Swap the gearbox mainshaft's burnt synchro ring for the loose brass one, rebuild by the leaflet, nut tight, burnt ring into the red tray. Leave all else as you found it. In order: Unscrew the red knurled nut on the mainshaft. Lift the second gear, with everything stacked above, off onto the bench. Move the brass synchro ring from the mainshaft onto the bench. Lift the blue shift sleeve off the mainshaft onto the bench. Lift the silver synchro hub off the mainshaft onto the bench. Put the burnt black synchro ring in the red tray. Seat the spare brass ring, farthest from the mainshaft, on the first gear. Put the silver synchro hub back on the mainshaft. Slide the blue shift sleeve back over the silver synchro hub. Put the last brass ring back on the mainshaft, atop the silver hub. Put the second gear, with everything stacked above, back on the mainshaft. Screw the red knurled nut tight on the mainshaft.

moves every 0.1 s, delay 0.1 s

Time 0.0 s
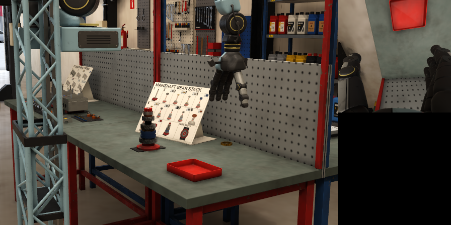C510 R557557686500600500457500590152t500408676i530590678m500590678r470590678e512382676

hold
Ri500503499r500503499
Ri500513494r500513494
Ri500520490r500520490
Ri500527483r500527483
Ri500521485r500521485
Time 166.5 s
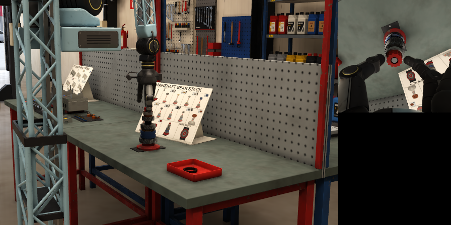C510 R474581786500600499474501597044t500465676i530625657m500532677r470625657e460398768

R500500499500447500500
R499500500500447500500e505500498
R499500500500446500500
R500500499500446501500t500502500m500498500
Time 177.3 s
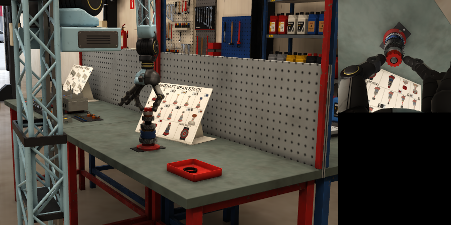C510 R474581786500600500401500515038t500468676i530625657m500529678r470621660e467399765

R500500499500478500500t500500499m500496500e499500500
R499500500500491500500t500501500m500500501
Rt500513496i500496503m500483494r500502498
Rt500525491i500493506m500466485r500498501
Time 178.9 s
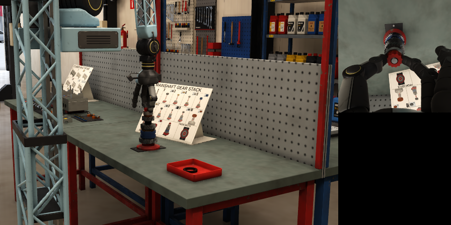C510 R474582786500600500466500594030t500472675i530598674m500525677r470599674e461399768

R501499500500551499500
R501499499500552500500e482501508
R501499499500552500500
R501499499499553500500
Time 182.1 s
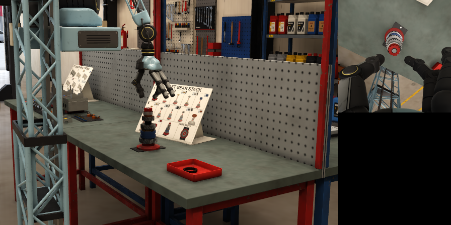C510 R474564786501600501588500452046t500464676i530613666m500533678r470613666e425393773

R501474500t500491500i500508493m500509500r500508493e483485488
R500484500t500489500i500505496m500511500r500505496
R500493500t500488500i500503497m500511500
Rt500488500m500511500
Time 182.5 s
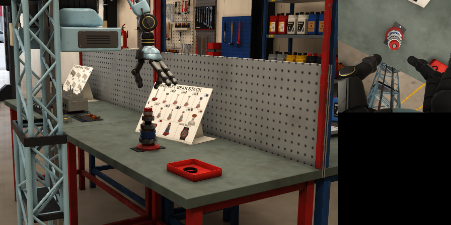C510 R474554786501600501588500453068t500453676i530624658m500545678r470624657e418386767

Rt500489500i500501499m500511500
hold
hold
hold
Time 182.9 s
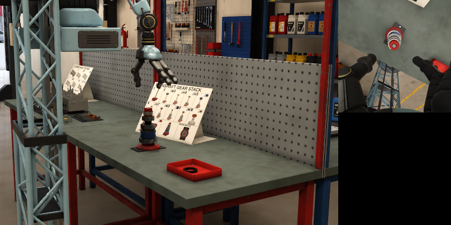C510 R474554786501600500588500453088t500444676i530625657m500555678r470624657e418386767

hold
hold
hold
hold
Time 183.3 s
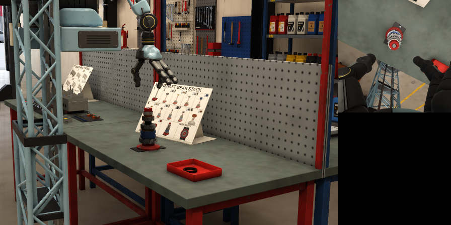C510 R474554786501600500588500453089t500443676i530625657m500555678r470624657e418386767

hold
hold
hold
hold
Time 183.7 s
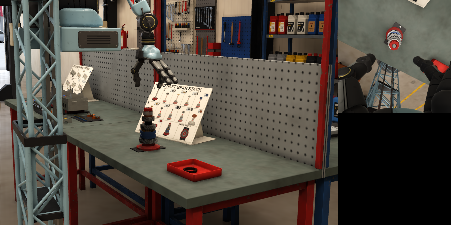C510 R474554786501600500588500453089t500443676i530625657m500555678r470624657e418386767

done
